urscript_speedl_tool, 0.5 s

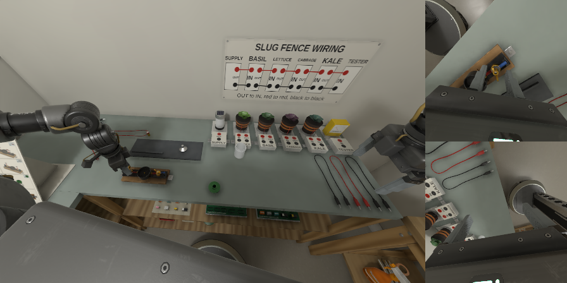R 436 346 202, 0 100 0, -18 0 -98, 110. L -382 556 330, 0 100 0, -54 0 84, 40. Base. Camera 616, 0 75 66, 100 0 0

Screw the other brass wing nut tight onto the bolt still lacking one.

speedl(in_tool([0.000, 0.000, 0.000, 0.00, 0.00, 0.00]), a=5) # right
rq_move(0) # right
speedl(in_tool([0.001, -0.001, 0.001, 0.01, 0.00, 2.19]), a=5) # left
rq_move(255) # left
set_base([0.000, 0.000, 0.000])
